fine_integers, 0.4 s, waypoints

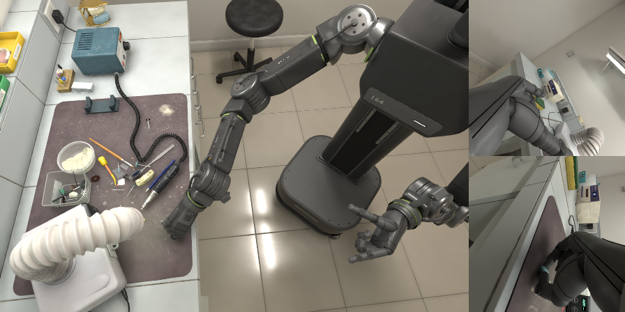R 701 -307 2, 26 -54 -80, 90 43 0, 1, tips 14 28 91, 16 46 92, 6 37 56, -8 35 50, -19 34 45. L 497 45 219, 55 -82 13, -83 -53 17, 60, tips 13 11 103, 13 -88 104, 5 -37 62, -8 -33 55, -18 -33 50. Camera 720 -81 753, -35 -27 -90, -63 78 1
70119,-30655,236,13617,21610,-4566,68,1442,2840,9082,1571,4648,9210,554,3690,5636,-810,3485,4982,-1855,3368,4538,49716,4535,21907,15238,-6496,15849,6014,1269,1062,10321,1286,-8758,10433,535,-3666,6239,-843,-3345,5540,-1805,-3311,4966

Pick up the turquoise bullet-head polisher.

70141,-30636,196,13614,21617,-4566,1125,1442,2169,9073,1474,5669,9173,556,3687,5839,-810,3434,5127,-1788,3315,4627,49722,4513,21899,15235,-6496,15852,5991,1263,1028,10332,1316,-8901,10423,511,-3620,6296,-836,-3333,5602,-1783,-3320,4961
